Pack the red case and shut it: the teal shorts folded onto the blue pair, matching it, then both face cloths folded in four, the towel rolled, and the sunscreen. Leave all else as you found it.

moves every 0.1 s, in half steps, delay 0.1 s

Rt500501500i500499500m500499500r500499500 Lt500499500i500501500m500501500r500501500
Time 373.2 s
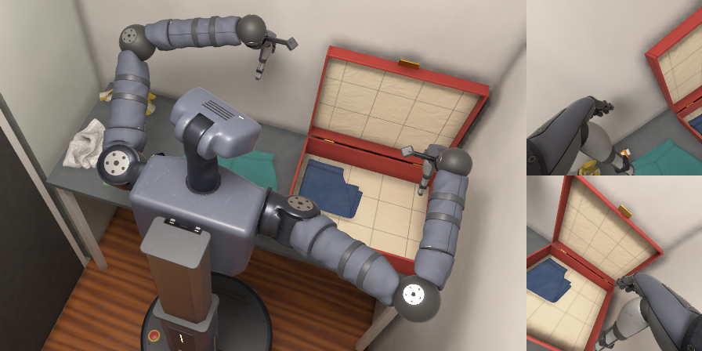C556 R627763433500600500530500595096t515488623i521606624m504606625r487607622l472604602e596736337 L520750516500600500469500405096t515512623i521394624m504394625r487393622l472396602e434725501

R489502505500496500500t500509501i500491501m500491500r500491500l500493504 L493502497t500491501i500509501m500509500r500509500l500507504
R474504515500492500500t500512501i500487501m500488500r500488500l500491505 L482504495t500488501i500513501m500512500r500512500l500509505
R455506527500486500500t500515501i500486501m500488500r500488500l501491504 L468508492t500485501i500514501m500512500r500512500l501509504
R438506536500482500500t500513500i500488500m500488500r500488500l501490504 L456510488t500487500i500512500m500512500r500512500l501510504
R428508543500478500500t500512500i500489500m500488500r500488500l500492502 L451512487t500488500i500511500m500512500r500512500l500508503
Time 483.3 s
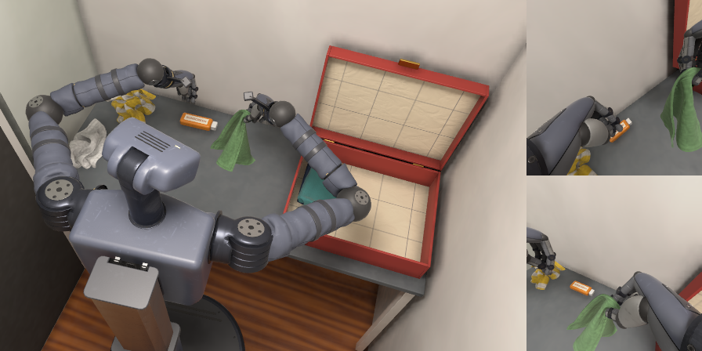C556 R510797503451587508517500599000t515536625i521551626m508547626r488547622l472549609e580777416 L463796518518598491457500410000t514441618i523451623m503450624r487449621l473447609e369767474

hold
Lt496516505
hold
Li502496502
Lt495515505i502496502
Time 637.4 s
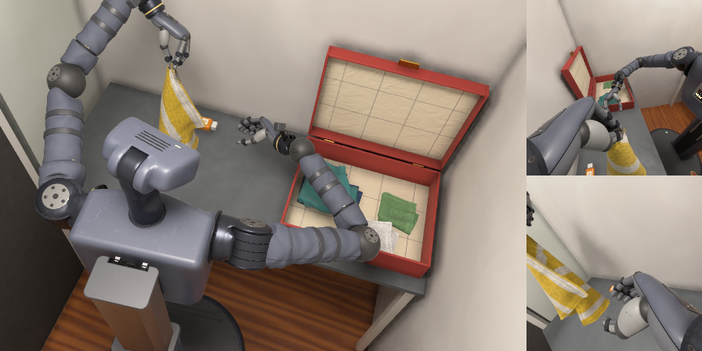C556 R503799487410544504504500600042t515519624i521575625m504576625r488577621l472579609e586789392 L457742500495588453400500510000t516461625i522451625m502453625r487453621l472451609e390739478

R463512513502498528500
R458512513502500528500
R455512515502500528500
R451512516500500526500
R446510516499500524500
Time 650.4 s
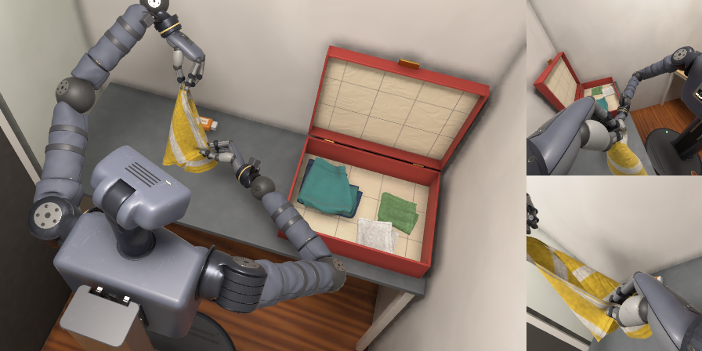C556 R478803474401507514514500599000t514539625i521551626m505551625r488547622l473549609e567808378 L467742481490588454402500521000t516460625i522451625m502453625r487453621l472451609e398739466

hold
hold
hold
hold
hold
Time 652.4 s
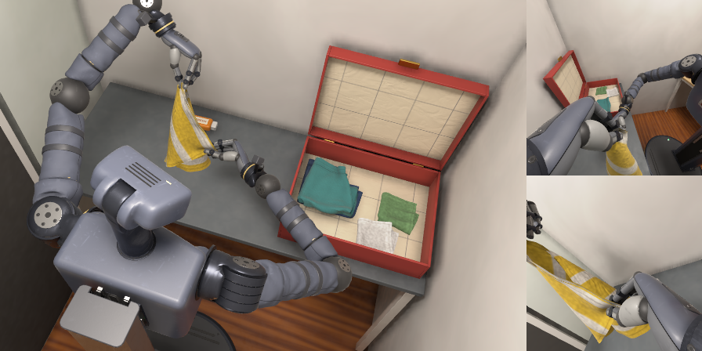C556 R483799472402513515515500599000t514539625i521551626m505551625r488547622l473549609e572803376 L465740482498585448400502507000t516461625i522451625m502453625r487453621l472451609e392741466

R527470490499500491500 L493492500489476498500
R526470488498500489500 L491492501489476498500
R526468488498500489500 L490492499489476498500
R526468488499500491500 L491492497489476498500
R526466485499500491500 L492492496489476498500
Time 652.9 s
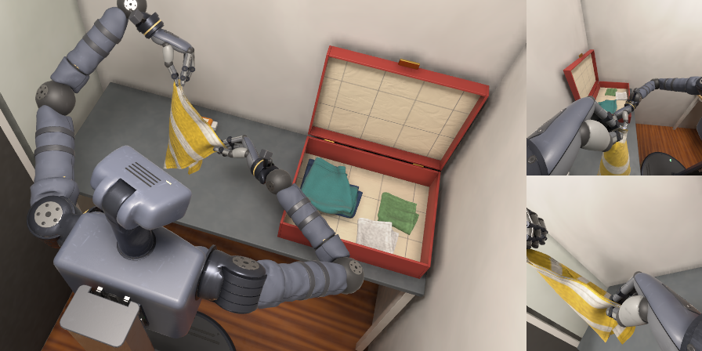C556 R490791469404522515516500599000t514539625i521551626m505551625r488547622l473549609e577795372 L463737481512579440401503484000t516461625i522451625m502453625r487453621l472451609e382744465

R526466485499502491500 L495494496489476498500e464502493
R526466485499502491500 L495494496489476498500
R526464488499500491500 L494494494490476499500
R526462488498500489500 L494496494490478499500
R527464487498500489500 L494498494489478498500
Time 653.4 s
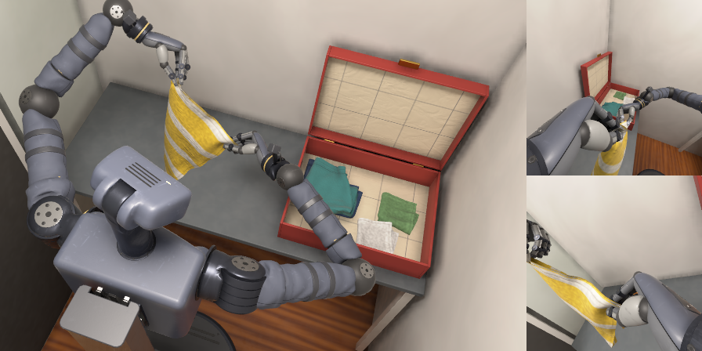C556 R497782466406531516517500599000t514539625i521551626m505551625r488547622l473549609e582787369 L462736480527573437407502462000t517461625i522451625m502453625r487453621l472451609e372746462

R526462485499500491500 L494500494489476498500
R526462485499500491500 L494500494489476498500
R526460485498502489500 L494500492492476496500
R526460485497504488500 L496500491494476494500
R525458483496504486500 L495500489494476494500
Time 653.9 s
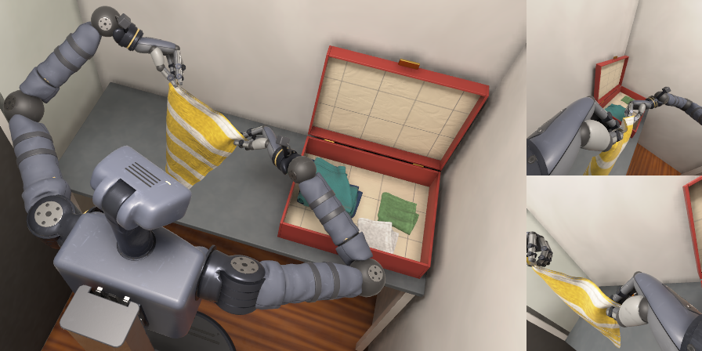C556 R505772462410540516518500598000t514539625i521551626m505551625r488547622l473549609e585779365 L461735478544566439418501443000t517460625i521451625m502453625r487453621l472451609e362748458

R525456483497504485500 L497500488496476493500e459500477
R527454482497504485500 L498500487494476492500
R526454481497504488500 L498500487493476493500
R525452483497506488500 L500502486494476494500
R525452483496506486500 L502500484496476493500
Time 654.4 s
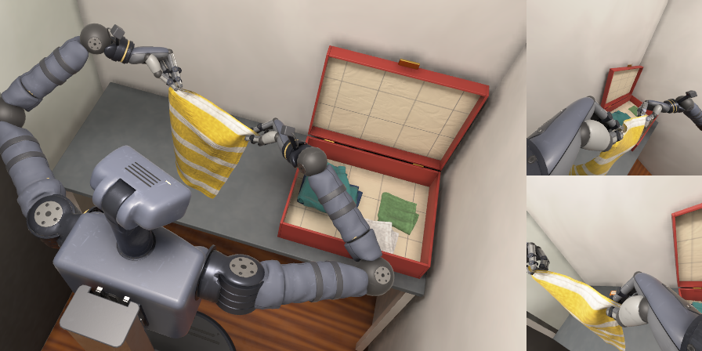C556 R512760457417552519522501597000t514539625i521551626m505551625r488547622l473549609e587770363 L461735475561559447433502425000t517460625i521451625m502453625r487453621l472451609e352749452

R526450481497504485500 L502502482496474493500
R526448481497504485500 L502502482496474493500
R525448479496504486500 L504500481494476492500
R525448479497504488500 L504500481493476493500
R524446482497504488500 L504500481494476494500
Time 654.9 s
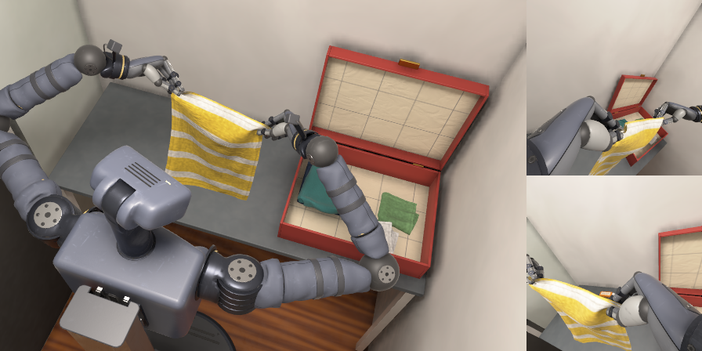C556 R519747452425563521527500596000t514539625i521551626m505551625r488547622l473549609e588762364 L463735471576552461453502412000t517460625i521451625m502453625r487453621l472451609e345747447

R524446482496504486500e499464510 L506502480494476494500e494494492
R518456483497504488500 L505500482494480494500e490486488
R514470488499504491500 L504500488497486495500
R508484494
R503494498 L500500500
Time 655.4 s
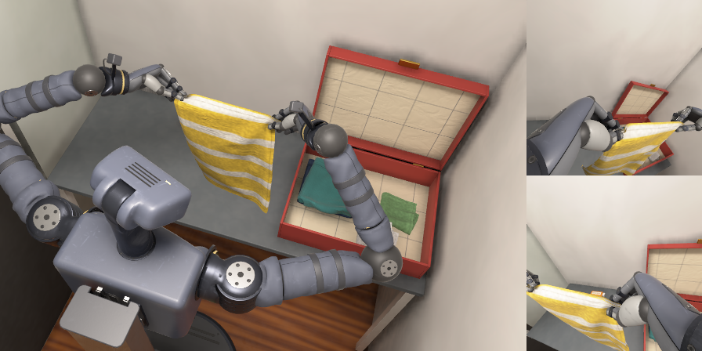C556 R525735448433571522531500595000t514539625i521551626m505551625r488547622l473549609e587756366 L465735467584547473469500405000t517460625i521451625m502453625r487453621l472451609e343745444

hold
hold
hold
hold
hold
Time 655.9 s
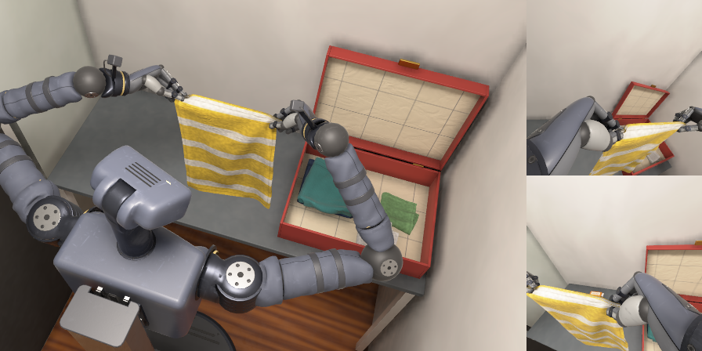C556 R525735448433571522530500595000t514539625i521551626m505551625r488547622l473549609e587756366 L465735467584547473469500405000t517460625i521451625m502453625r487453621l472451609e343745444

hold
hold
hold
hold
hold
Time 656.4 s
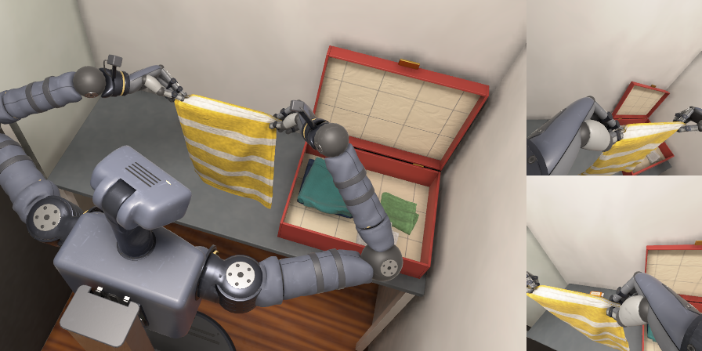C556 R525735448433571522530500595000t514539625i521551626m505551625r488547622l473549609e587756366 L465735467584547473469500405000t517460625i521451625m502453625r487453621l472451609e343745444

hold
hold
hold
hold
hold
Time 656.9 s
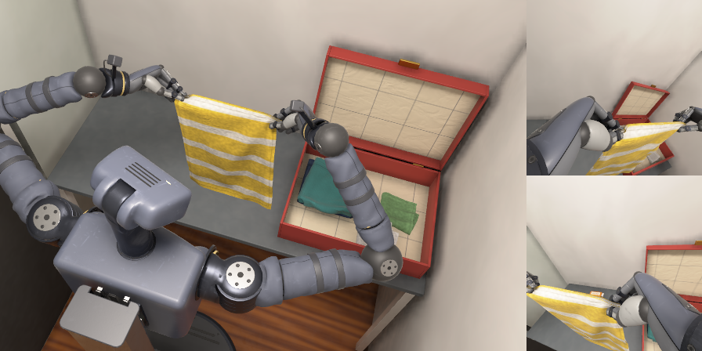C556 R525735448433571522530500595000t514539625i521551626m505551625r488547622l473549609e587756366 L465735467584547473469500405000t517460625i521451625m502453625r487453621l472451609e343745444

hold
hold
hold
hold
hold
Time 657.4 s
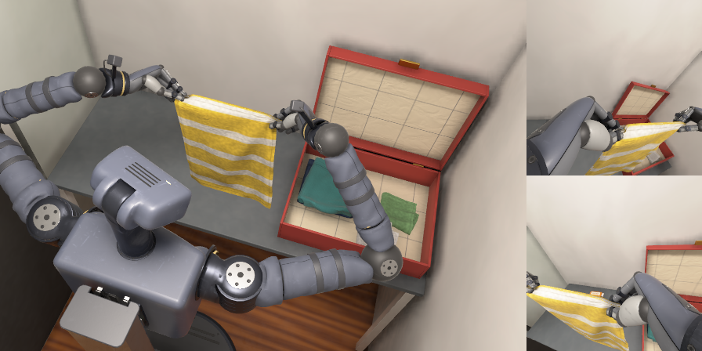C556 R525735448433571522530500595000t514539625i521551626m505551625r488547622l473549609e587756366 L465735467584547473469500405000t517460625i521451625m502453625r487453621l472451609e343745444

hold
hold
hold
hold
hold
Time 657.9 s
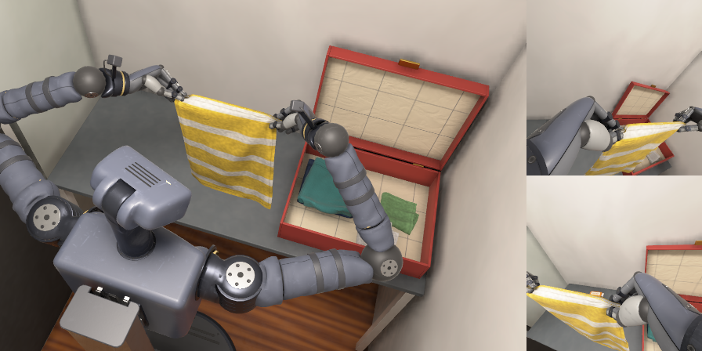C556 R525735448433571522530500595000t514539625i521551626m505551625r488547622l473549609e587756366 L465735467584547473469500405000t517460625i521451625m502453625r487453621l472451609e343745444

hold
hold
hold
hold
hold
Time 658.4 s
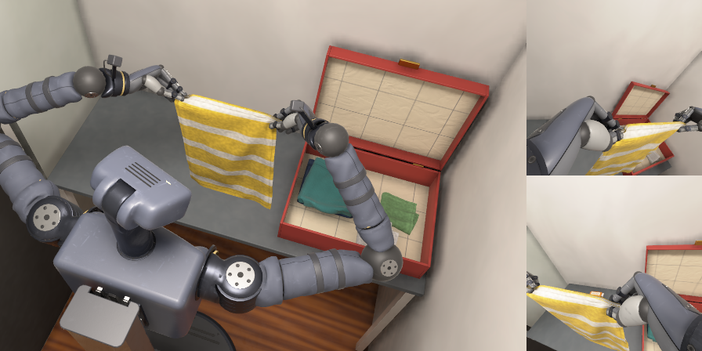C556 R525735448433571522530500595000t514539625i521551626m505551625r488547622l473549609e587756366 L465735467584547473469500405000t517460625i521451625m502453625r487453621l472451609e343745444

R491500497 L489500495
R479500490 L479500490
R466500484501500502500 L466500484
R456498481 L455500479501498502500
R452498479499500503500 L451500480
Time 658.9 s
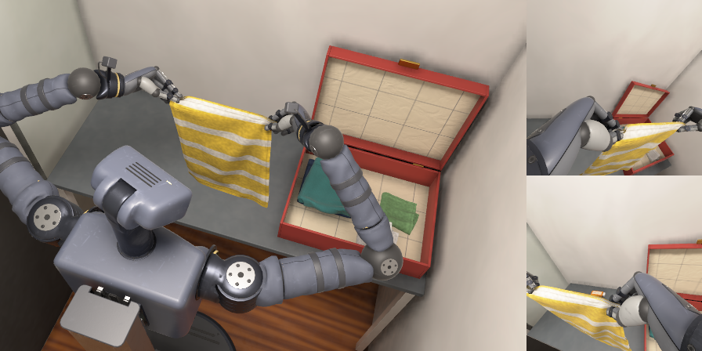C556 R520736445432570522531500595000t514539625i521551626m505551625r488547622l473549609e587755368 L459735465584547473469500405000t517460625i521451625m502453625r487453621l472451609e338747439

R454500478499500503500 L452500479
R455502479501500504500 L454500480
R455500479 L454500480499502503500
R455500479 L454500480
R455500479501500502500 L454500480
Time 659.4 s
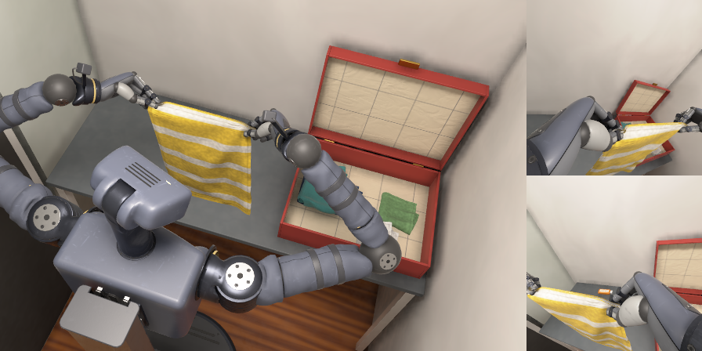C556 R507735440431568522531500595000t514539625i521551626m505551625r488547622l473549609e586753372 L446736459583548473469500405000t517460625i521451625m502453625r487453621l472451609e329751428

R454500480502500503500 L454500480
R455500479 L452500479
R455500479499500503500 L452500479501500502500
R455500479499498503500 L454500480
R455500479499498503500 L454500480
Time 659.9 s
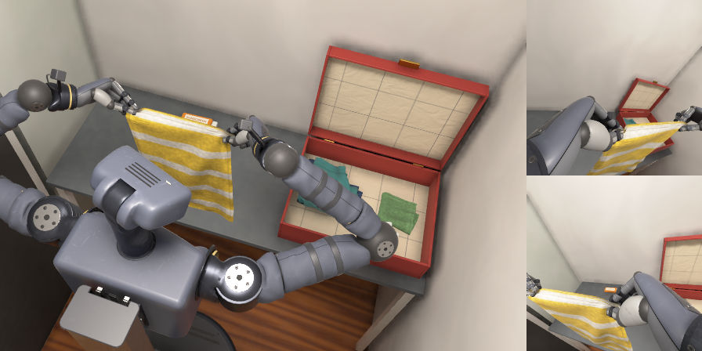C556 R494736434429567523531500595000t514539625i521551626m505551625r488547622l473549609e584749378 L434736453583549474470500405000t517460625i521451625m502453625r487453621l472451609e322756414

R455500479499500503500 L454500480499500503500
R455500479502500503500 L454500480
R455500479502500503500 L455500482
R465500483 L463498484
R476500489 L473498489
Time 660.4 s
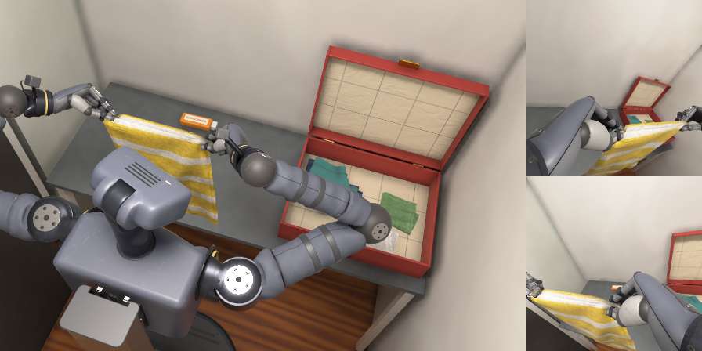C556 R483736429427565523530500595000t514539625i521551626m505551625r488547622l473549609e580744385 L422736448583550474470500405000t517460625i521451625m502453625r487453621l472451609e319760403

R488500493 L487500494
hold
hold
hold
L498500501
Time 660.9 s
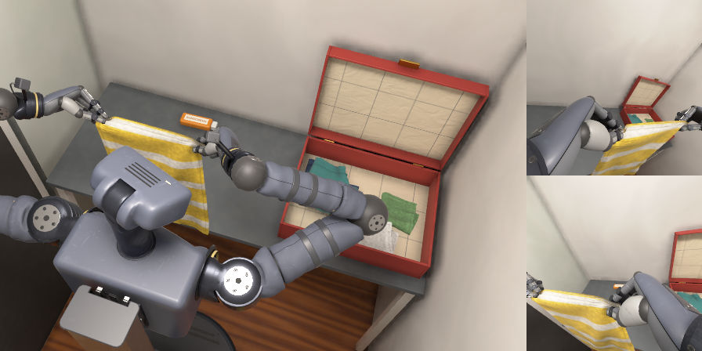C556 R479736427427565523530500595000t514539625i521551626m505551625r488547622l473549609e578742388 L419736446582550473470500405000t517460625i521451625m502453625r487453621l472451609e318761399

R500502500 L498502501e499510503
R500514500e503512493 L498514501e501520504
R501530502e503528493 L500530500e501534502
R503542501e502542496 L500544500e499544498
R502550499e503550498 L500552500e498548494
